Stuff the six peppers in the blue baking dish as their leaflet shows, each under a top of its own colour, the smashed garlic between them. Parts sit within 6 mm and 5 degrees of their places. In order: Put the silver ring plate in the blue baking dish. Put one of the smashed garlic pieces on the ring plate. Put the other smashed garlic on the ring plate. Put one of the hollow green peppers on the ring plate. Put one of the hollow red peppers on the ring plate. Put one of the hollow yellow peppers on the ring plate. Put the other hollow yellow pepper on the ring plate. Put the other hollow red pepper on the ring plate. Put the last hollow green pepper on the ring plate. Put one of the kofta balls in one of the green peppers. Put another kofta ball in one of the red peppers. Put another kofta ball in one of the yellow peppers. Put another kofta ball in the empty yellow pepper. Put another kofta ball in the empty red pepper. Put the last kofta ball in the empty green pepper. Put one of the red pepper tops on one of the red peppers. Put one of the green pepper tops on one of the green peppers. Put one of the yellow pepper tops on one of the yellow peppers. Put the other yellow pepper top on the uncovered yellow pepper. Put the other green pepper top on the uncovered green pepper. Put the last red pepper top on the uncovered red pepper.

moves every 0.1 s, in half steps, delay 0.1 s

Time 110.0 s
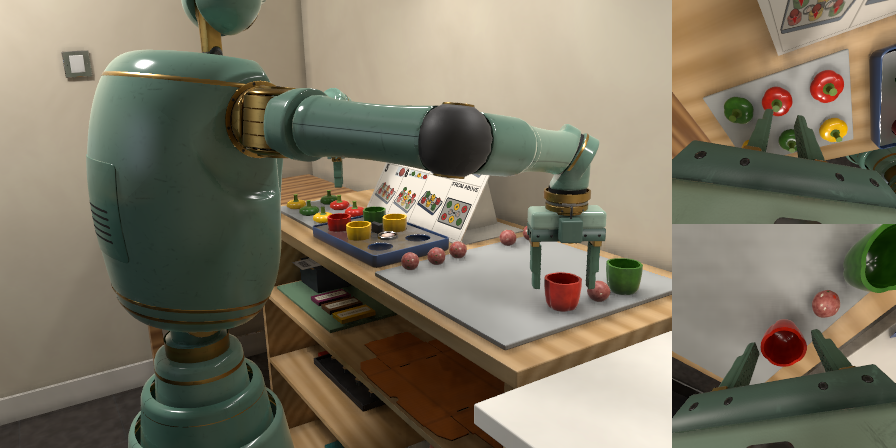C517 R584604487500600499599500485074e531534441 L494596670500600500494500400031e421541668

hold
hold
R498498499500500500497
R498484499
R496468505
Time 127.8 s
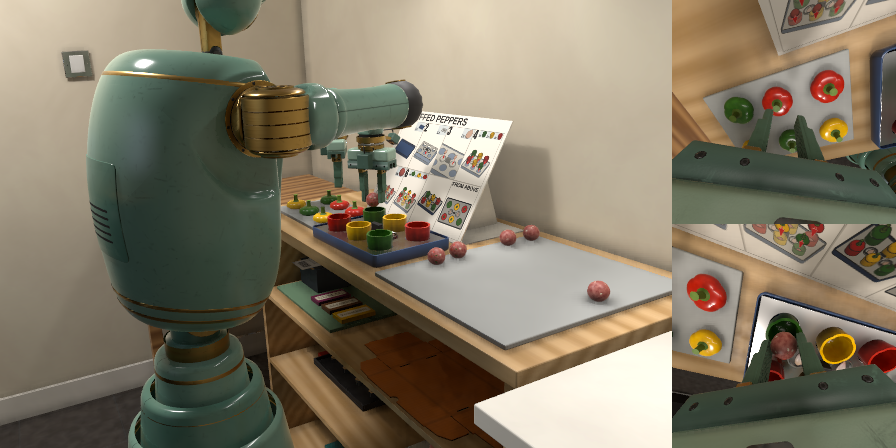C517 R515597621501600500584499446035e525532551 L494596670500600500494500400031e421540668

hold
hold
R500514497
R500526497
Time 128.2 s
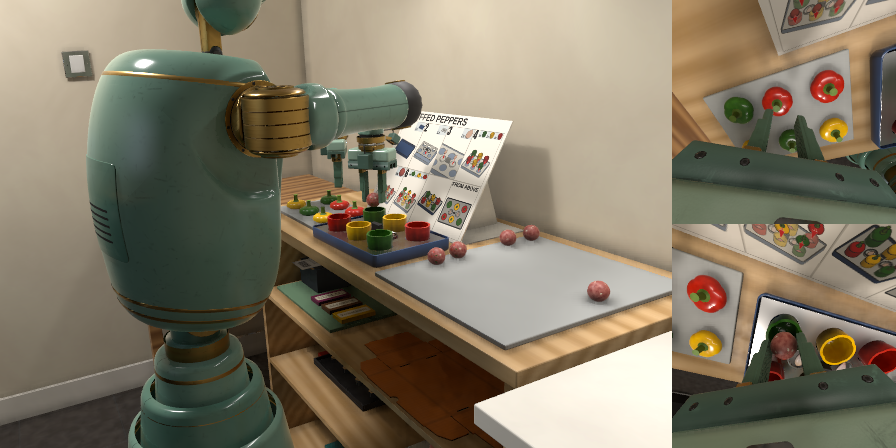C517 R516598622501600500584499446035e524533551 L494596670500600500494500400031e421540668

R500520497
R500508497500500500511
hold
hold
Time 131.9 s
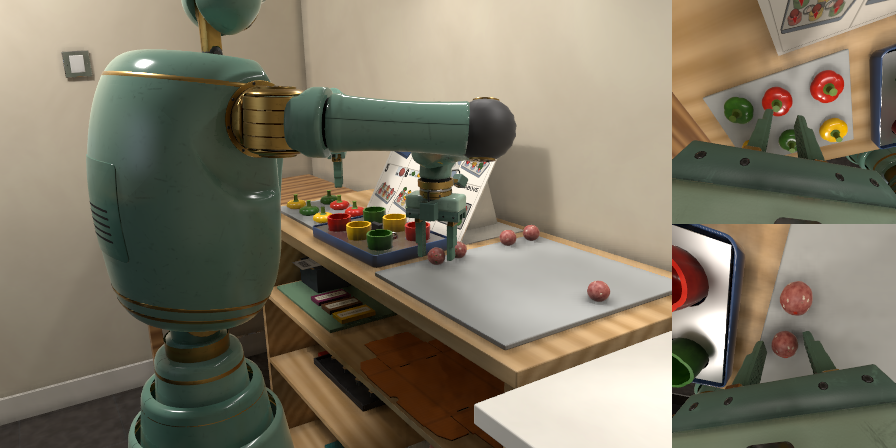C517 R542610549500600500584500446052e549537480 L494596670500600500494500400031e421540668

hold
R500498500500500500497
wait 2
R498498499500500500496
R498486499500500500508
R500470500
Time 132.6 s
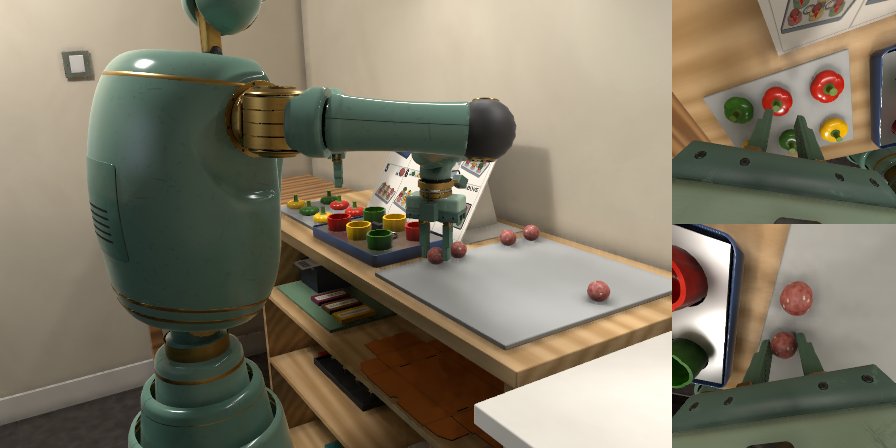C517 R542610549500600500584500446034e549537480 L494596670500600500494500400031e421540668

R500452500
R495442503
R478446526
R454458553
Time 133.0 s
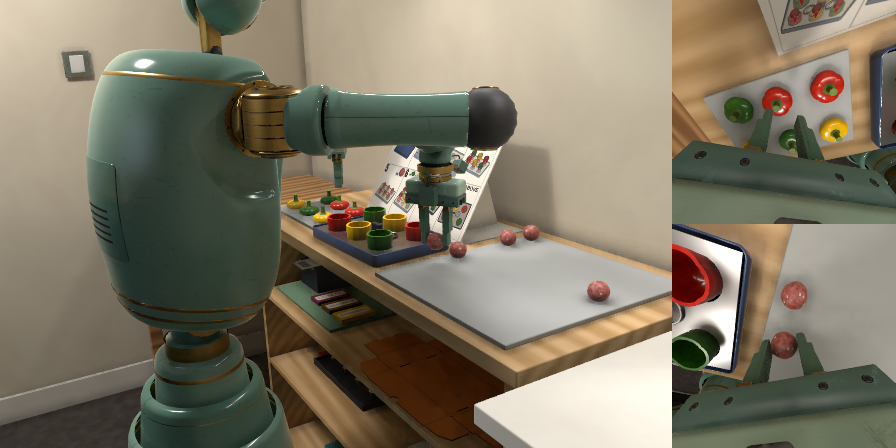C517 R542601549500600500584500446034e549532479 L494596670500600500494500400031e421540668

R439472574
R431482583
R427490588
R427494588
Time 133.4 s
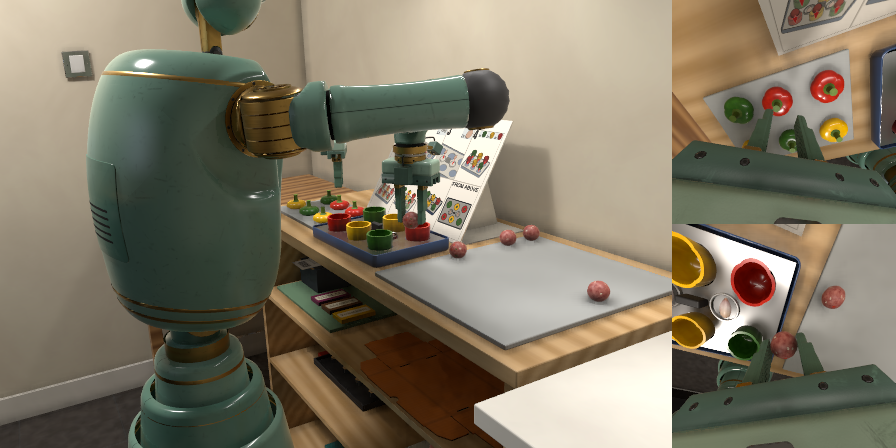C517 R529594565500600499584500446034e550527497 L494596670500600500494500400031e421540668

R427498588
R426500589
R426500589e460508602
R426500589
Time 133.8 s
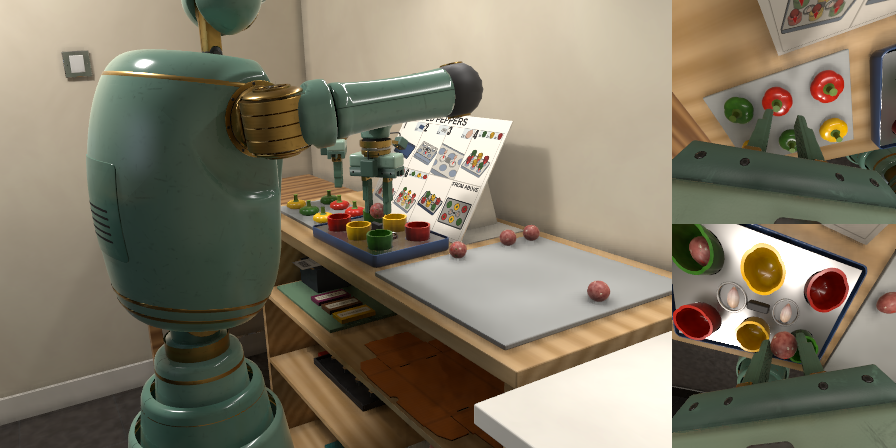C517 R515594582500600499584500446034e545525521 L494596670500600500494500400031e421540668

R427502588
R431504583
R449512562
R468516541
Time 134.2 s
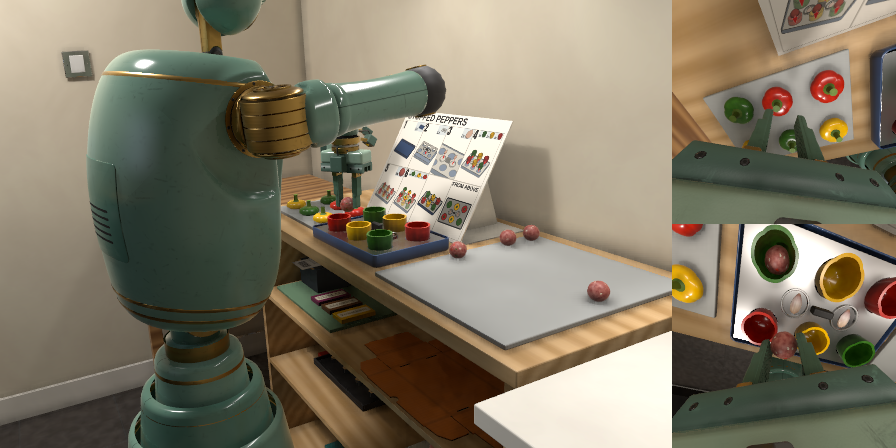C517 R498594604500600499584500446034e532526542 L494596670500600500494500400031e421540668

R486512520
R496504505
hold
hold
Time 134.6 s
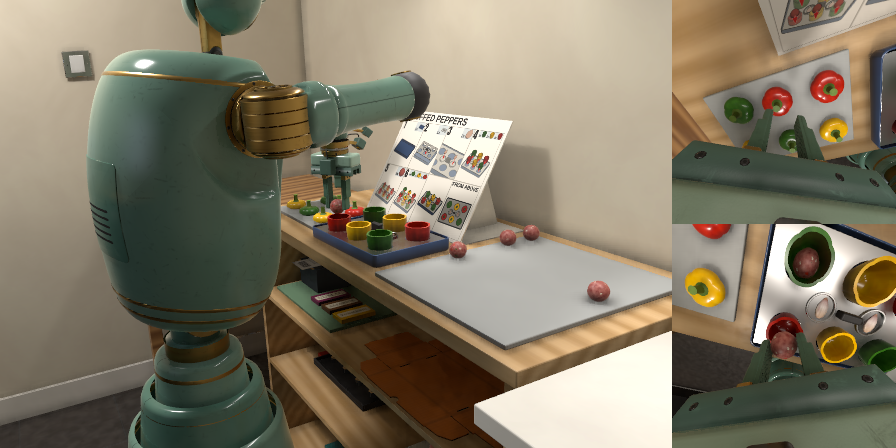C517 R493597609500600500584500446034e528528548 L494596670500600500494500400031e421540668

R503514500
R504526501
R503520500
R500508500500500500514
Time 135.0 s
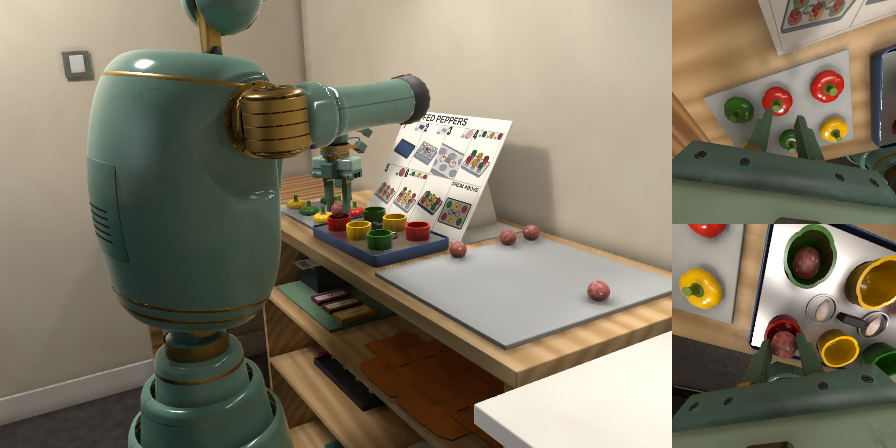C517 R494600609500600500584500446034e528531548 L494596670500600500494500400031e421540668

R500502500500500500511
hold
hold
R498496499
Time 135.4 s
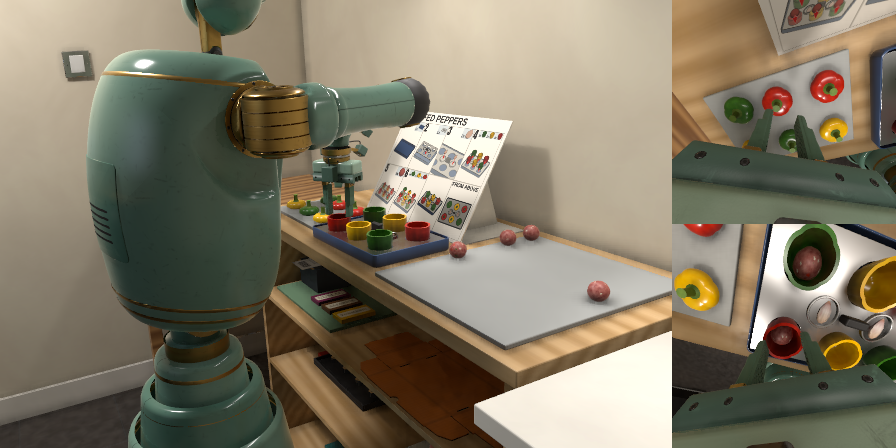C517 R494601610500600500585500447045e528531548 L494596670500600500494500400031e421540668

R498482499
R504470495
R531472474
R557478449500500500505
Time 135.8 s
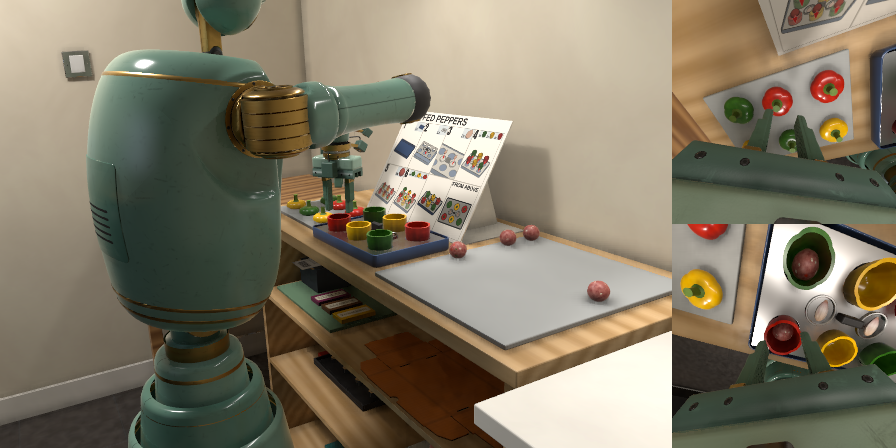C517 R494598609500600500584500446045e528529547 L494596670500600500494500400031e421540668

R576488433
R585498425
R590502422e551508407
R590502422e544512406
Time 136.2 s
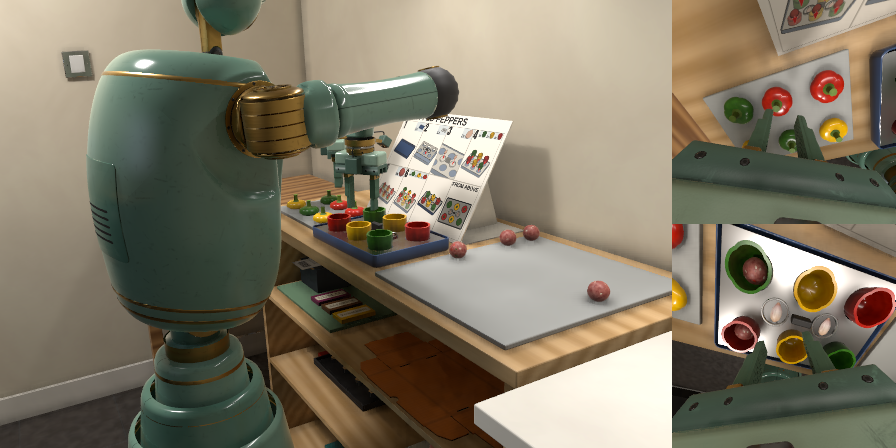C517 R510595596500600501584501446050e540527531 L494596670500600500494500400031e421540668

R588504422
R588504422498500499505
R589502421
R589504421498500499497
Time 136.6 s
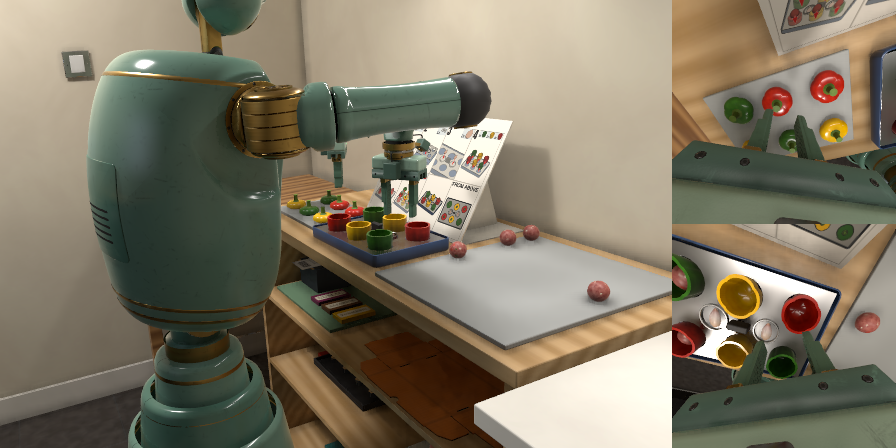C517 R530596579500600500584501446055e548529510 L494596670500600500494500400031e421541668

R585514425
R581524430
R562524446
R543518463
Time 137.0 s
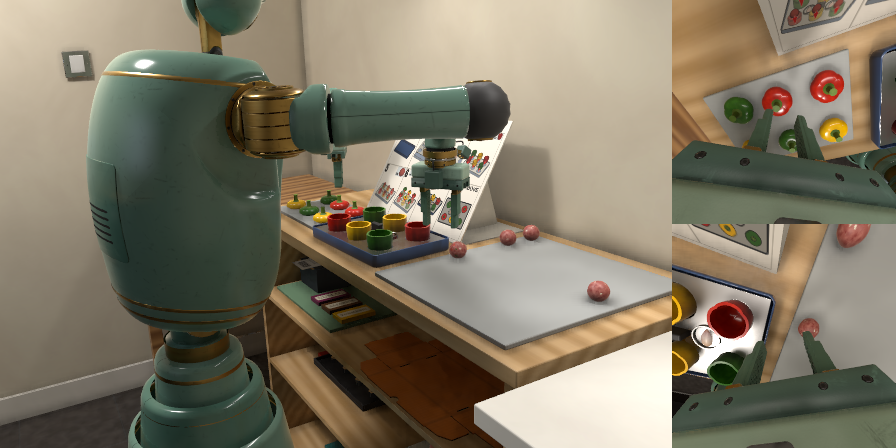C517 R549599562500600500584500447052e550532491 L494596670500600500494500400031e421541668

R518510482
R505502494
R501500498500500500500
hold
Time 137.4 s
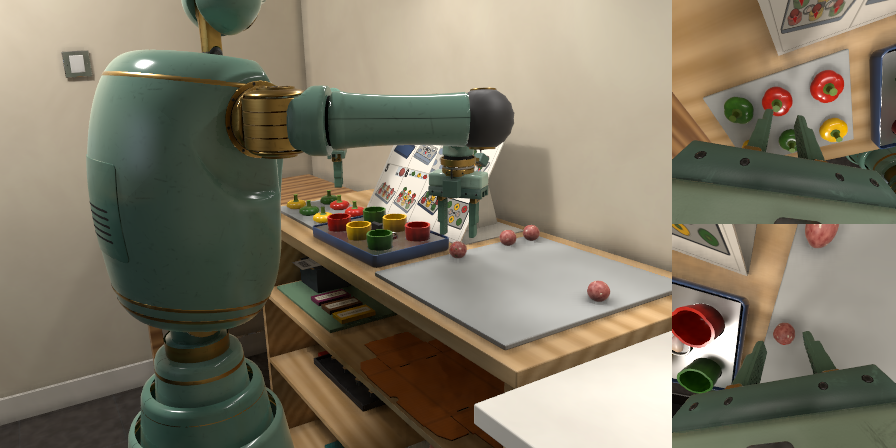C517 R555601557500600500584500446052e550534486 L494596670500600500494500400031e421541668

hold
R497512500
R497528500
R497538500
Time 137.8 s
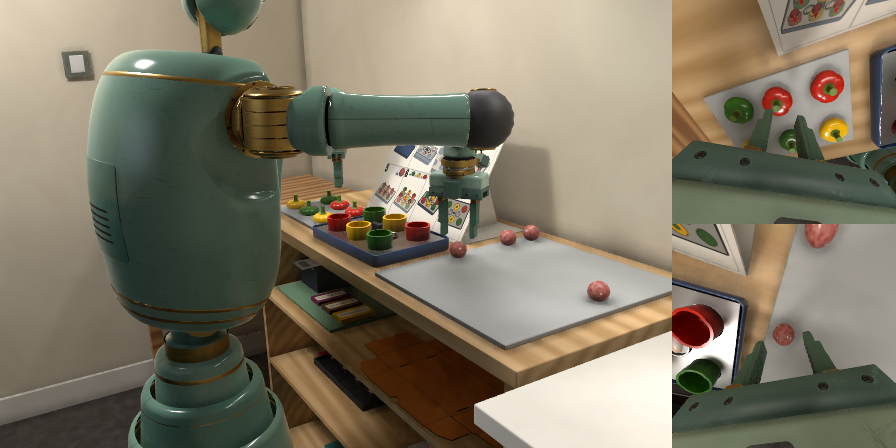C517 R555603557500600500584500447052e550534486 L494596670500600500494500400031e421540668

R498538499
R498524499
R498510499501500498482
hold
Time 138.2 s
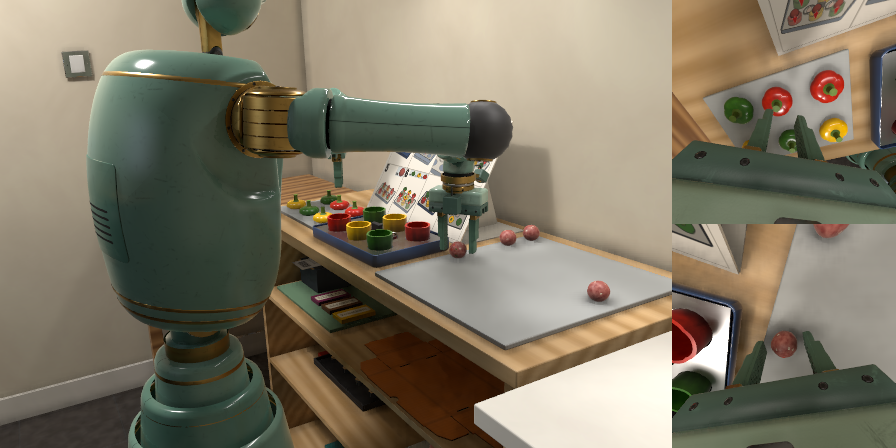C517 R555610557500600500584500446052e550539487 L494596670500600500494500400031e421541668

hold
R500498500500500500497
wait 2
R498496499500500500496
R498484499500500500508
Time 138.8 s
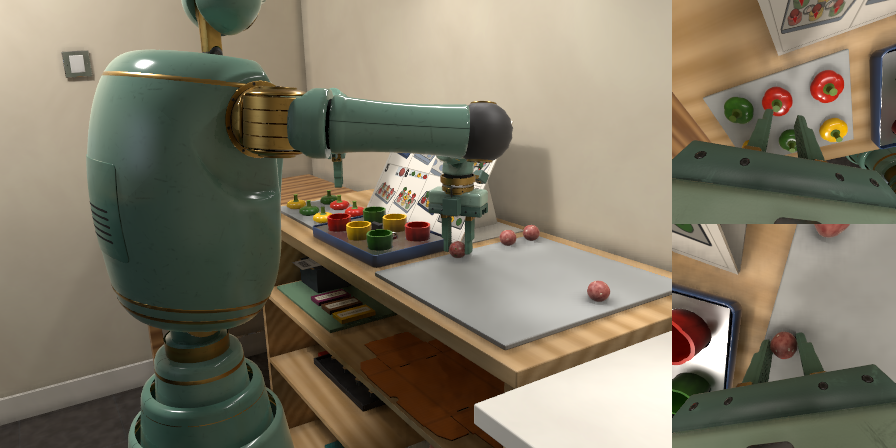C517 R555611557500600500584500447034e550539487 L494596670500600500494500400031e421541668

R496468505
R482448527
R466436552
R451444576
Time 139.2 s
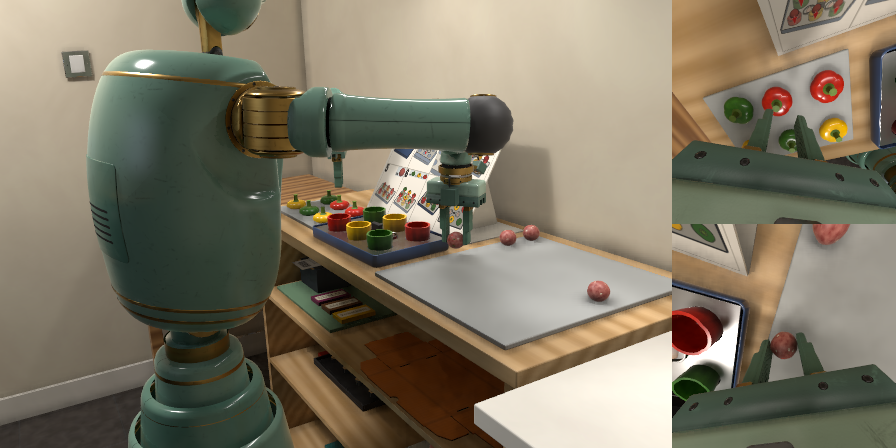C517 R553604559500600500584500446035e550535489 L494596670500600500494500400031e421541668

R440456591
R434472599
R431488602
R433496603
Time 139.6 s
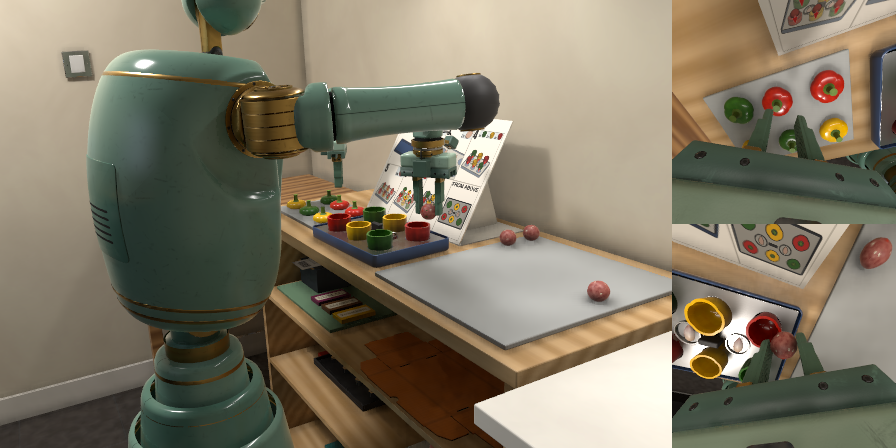C517 R541594579500600499584500446035e549529508 L494596670500600500494500400031e421540668

R438500597
R453512573
R471520543
R487516518
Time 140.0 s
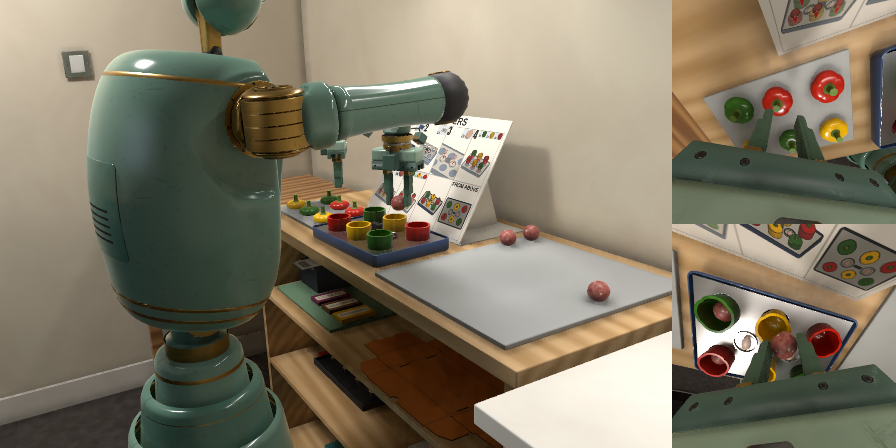C517 R528595599500600499584499446035e541529529 L494596670500600500494500400031e421540668

R496506505
hold
hold
R501514498
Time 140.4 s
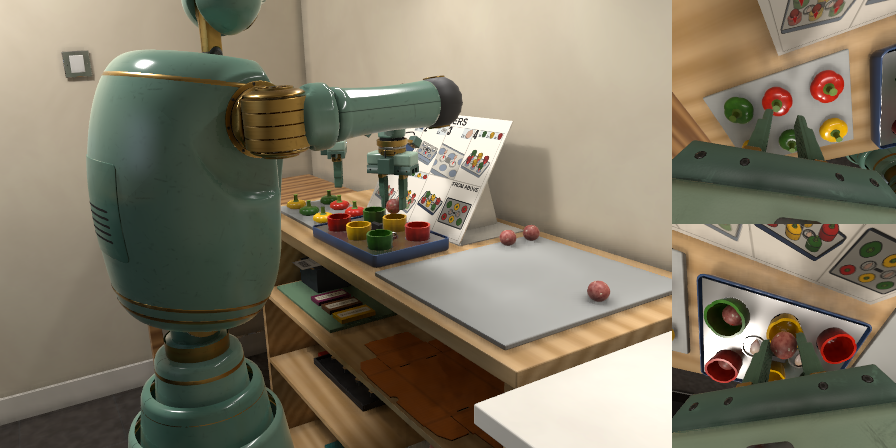C517 R526597602500600500584500446035e540531532 L494596670500600500494500400031e421540668

R503528497
R503522497
R501508498500500500514
R500500500500500500511
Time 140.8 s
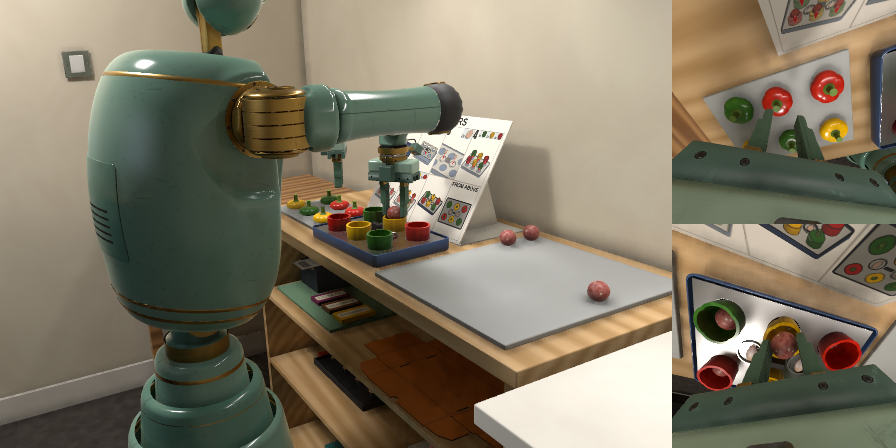C517 R527601601500600500584500447035e540533532 L494596670500600500494500400031e421541668

hold
hold
R498496499
R498484499
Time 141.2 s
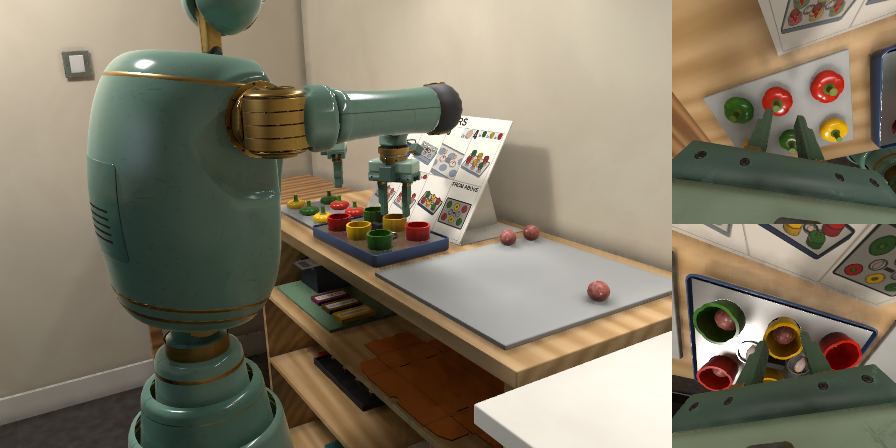C517 R527601602500600500585500447046e540534532 L494596670500600500494500400031e421541668

R504472495
R529470472501494498500
R557478449503488497503
R576490433505478497500
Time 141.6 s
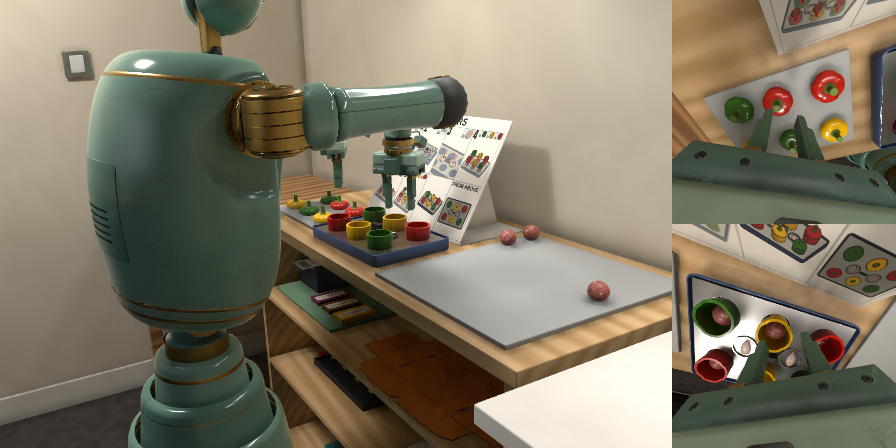C517 R531596597501600501586499449046e542531528 L494596670500600500494500400031e421540668

R584498427507470498500
R590502429508464497500
R594506436508462497504
R600508454510464498500
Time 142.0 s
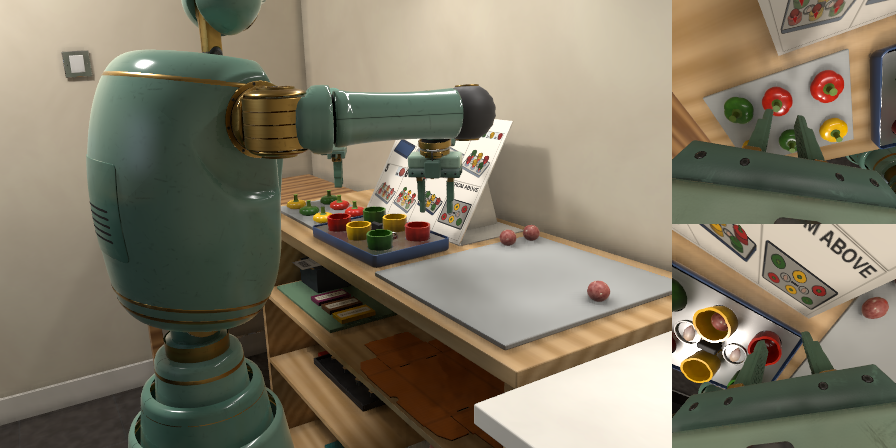C517 R550596582502600507596500471053e549533509 L494596670500600500494500400031e421541668

R610512470510466498500
R612516477507474498500
R605518479504484498500
R580516484501492498500
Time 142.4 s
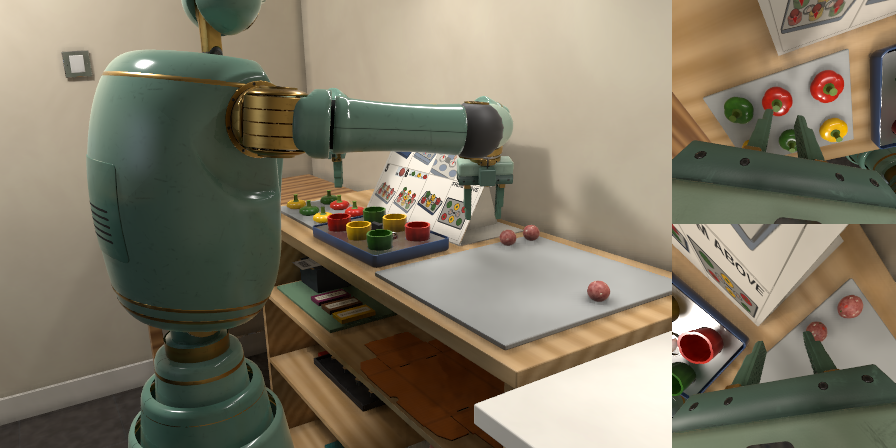C517 R575599575500599514600501494053e549539500 L494596670500600500494500400031e421541668

R556512490
R527508497
R507502501
hold
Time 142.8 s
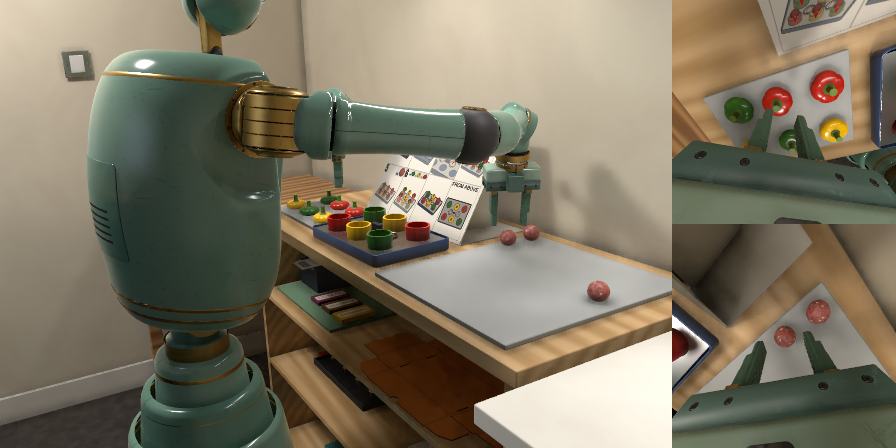C517 R585602573500599514600500496053e549542503 L494596670500600500494500400031e421540668

hold
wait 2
R498512499
R498528499
R498538499
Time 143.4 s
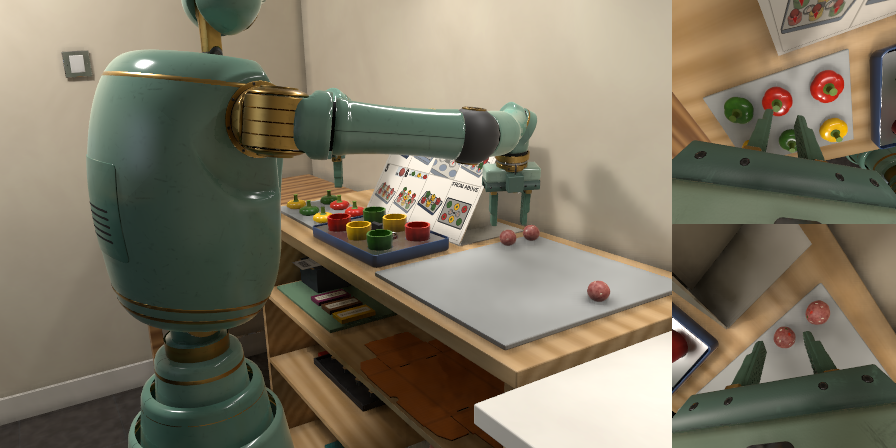C517 R585603573501599514600500496053e549543503 L494596670500600500494500400031e421540668

R498538499
R500522497
R498510499501500498481
hold
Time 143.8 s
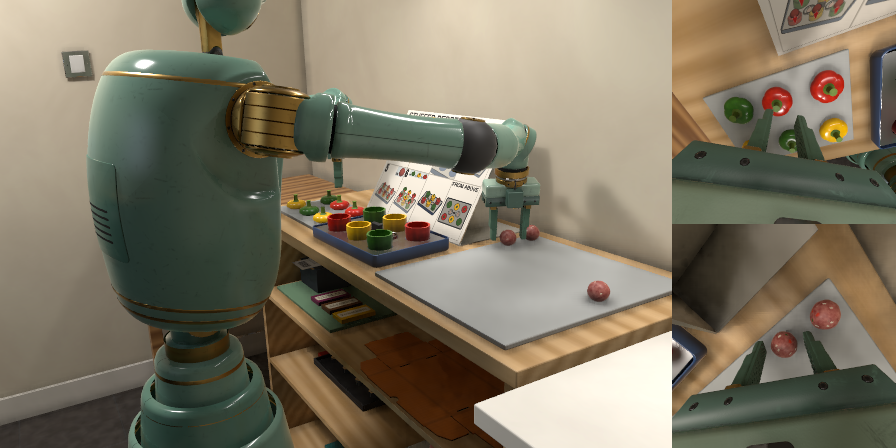C517 R585610573501599514600500496053e548546504 L494596670500600500494500400031e421541668

R498498499500500500500
R498498499500500500497
R500496500
R500484500
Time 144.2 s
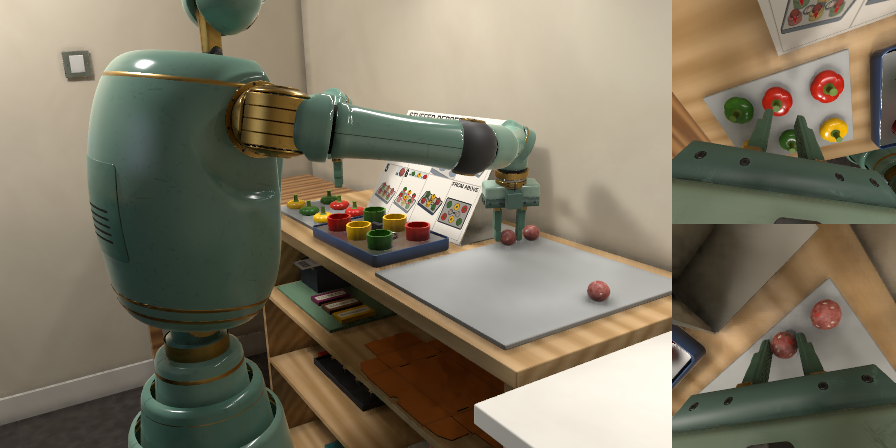C517 R585610573501599514600499496035e548547503 L494596670500600500494500400031e421541668

R493468499500500500496
R461456506500502500508
R427450514
R404454520499506502500
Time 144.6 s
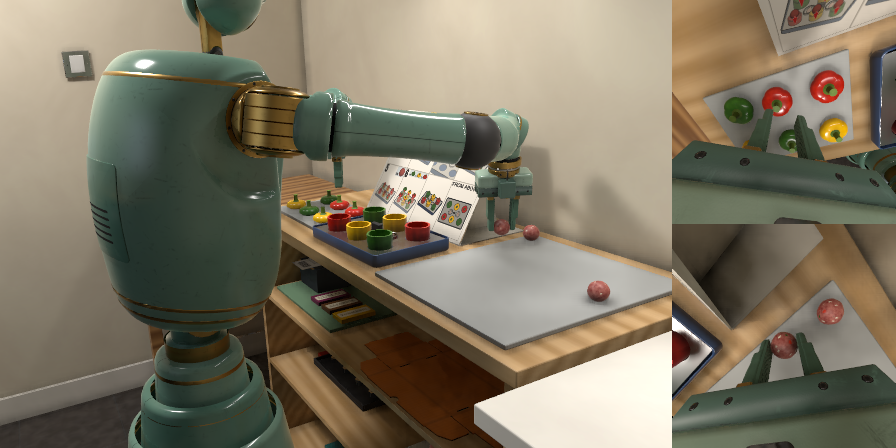C517 R579603574502599514600499495035e549544501 L494596670500600500494500400031e421541668

R387462524499514502500
R383468523499518502500
R380476523500518503500e501468517
R377484524500520503500e498470530
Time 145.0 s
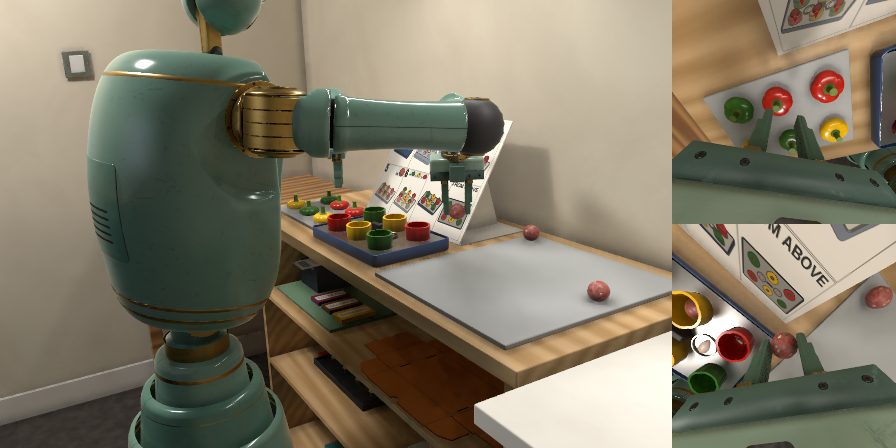C517 R555595579504599514599498484035e550538499 L494596670500600500494500400031e421541668

R377492524499522502500
R377498524499522502500
R376500525499520502500
R379500525500514503500
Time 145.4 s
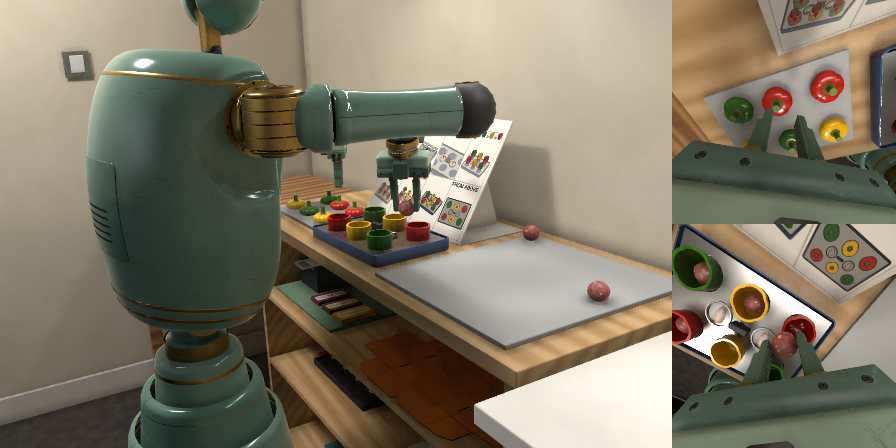C517 R528594585506599513595499468035e549532508 L494596670500600500494500400031e421540668

R383502523500510503500
R412510517
R444518510500502500500
R472514505
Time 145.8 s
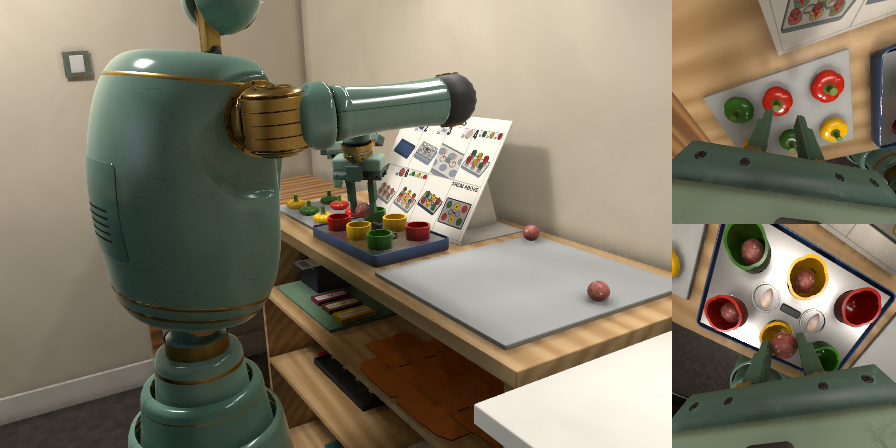C517 R506595589506599513593499462035e544529523 L494596670500600500494500400031e421540668

hold
hold
hold
R502514501
R503526503
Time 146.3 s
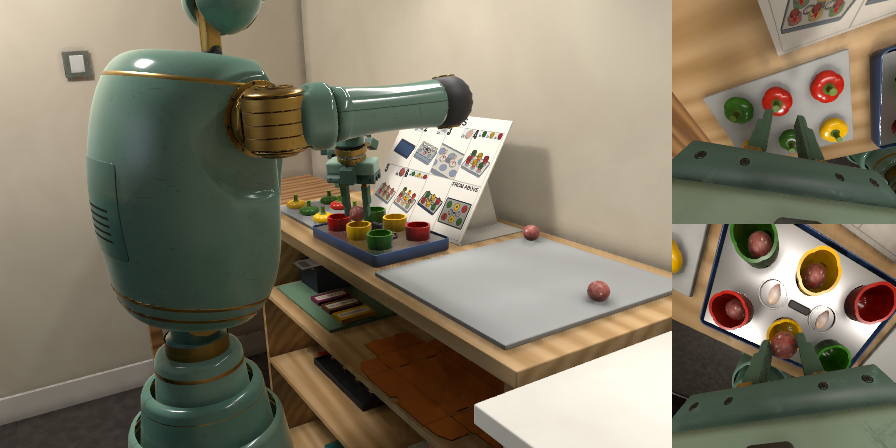C517 R504597590506599513592500462035e543530525 L494596670500600500494500400031e421540668

R502520501
R500508500500500500514
R500502500500500500511
R498500499
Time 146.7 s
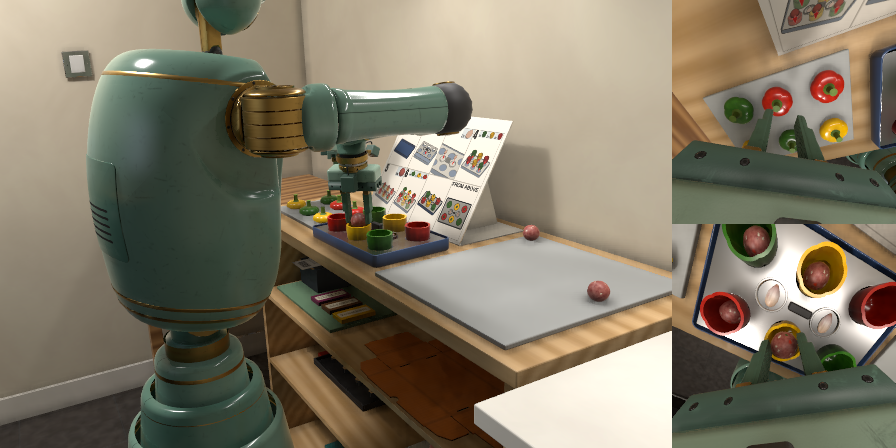C517 R505601590506599513592499462048e543533526 L494596670500600500494500400031e421540668

hold
R500496500
R500482500
R507470495
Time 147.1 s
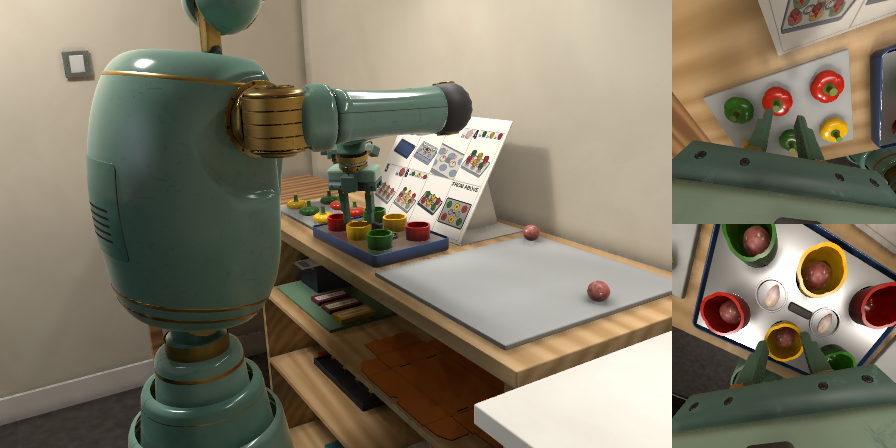C517 R505600590506599512592500462046e543533526 L494596670500600500494500400031e421540668

R541472483
R579480470503498500504
R602490461503496500500
R614498456504496498500
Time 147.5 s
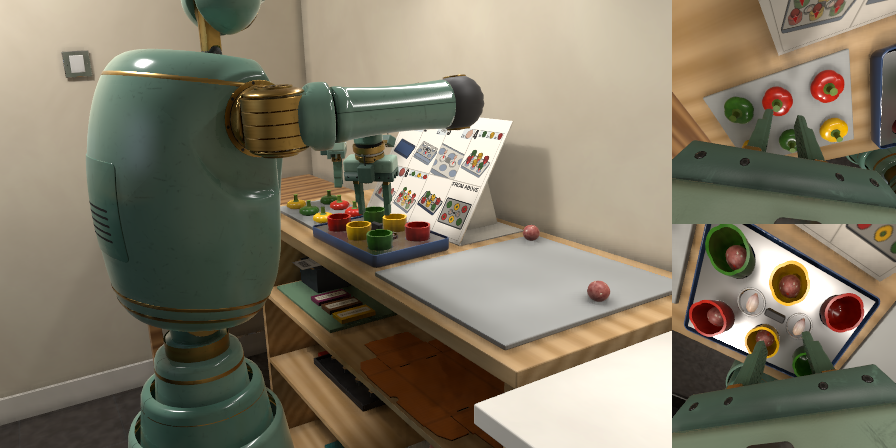C517 R517595586506599514593500463050e546530518 L494596670500600500494500400031e421540668

R617502456505496497500
R616504457505496497500
R619502457505494497500
R617504456507494498505
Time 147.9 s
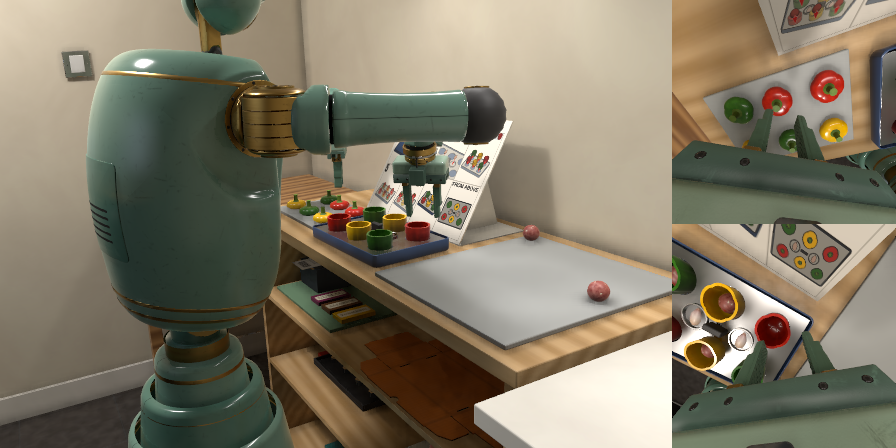C517 R543596576506598518594500466050e550533497 L494596670500600500494500400031e421540668

R619504457507496498500
R616506463505496497497
R617508487505496497500
R619508515505496497500
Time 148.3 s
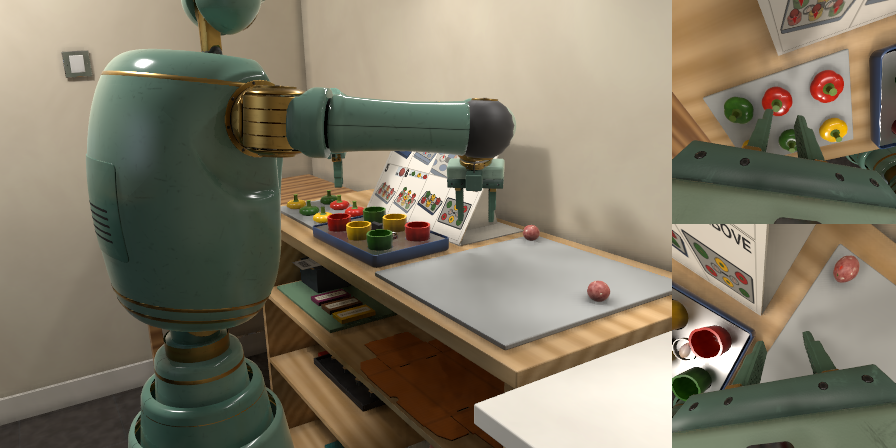C517 R570597567506597523595501470052e549537485 L494596670500600500494500400031e421540668

R615510541
R603512555503498497500
R582512549
R555512534
